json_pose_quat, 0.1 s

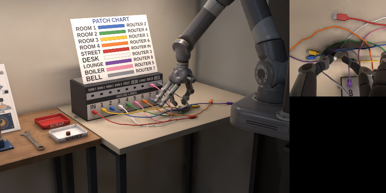R 532 -78 50, 7 -4 -100, 40 91 0, 24, tips 0 -25 176, 30 125 157, 0 23 178, -30 121 160. Base. Camera -402 1373 604, 59 -75 -29, -78 -62 0
{"arm": {"position": [0.532, -0.078, 0.050], "rotation": [0.038, 0.207, 0.978, -0.010], "gripper": 0.024, "thumb": [0.000, -0.025, 0.176], "index": [0.030, 0.125, 0.157], "middle": [0.000, 0.023, 0.178], "ring": [-0.030, 0.121, 0.160]}, "base": [0.000, 0.000, 0.000]}

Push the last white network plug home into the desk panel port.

{"arm": {"position": [0.534, -0.079, 0.038], "rotation": [0.038, 0.177, 0.983, -0.009], "gripper": 0.025, "ring": [-0.030, 0.126, 0.155]}}
